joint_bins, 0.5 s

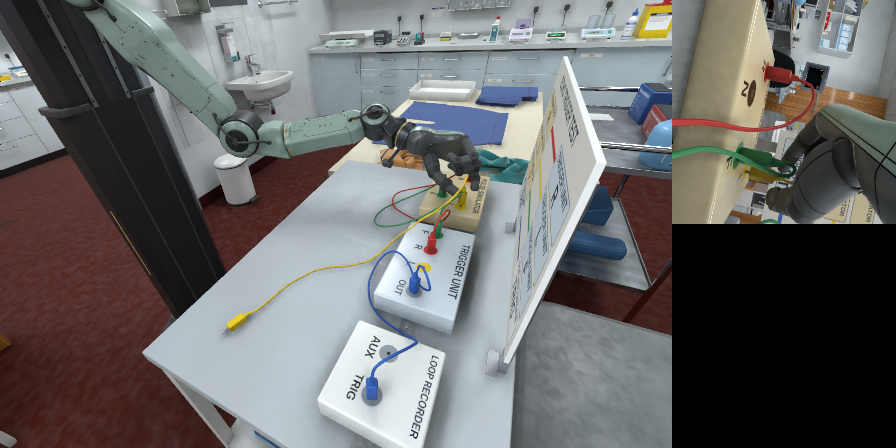R joints -25 29 69 -58 -41 -8, 830 167 89, 60 -68 -42, 78 61 15, 11, tips 20 35 149, 21 78 150, 8 53 88, -14 48 79. Torso joints 660. Base. Camera 883 -455 433, -42 69 -59, 88 47 -8

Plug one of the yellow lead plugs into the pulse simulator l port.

128 128 128 128 128 128 9 127 132 128 128 125 128 128 128 128 128 128 128 128 128 128 128
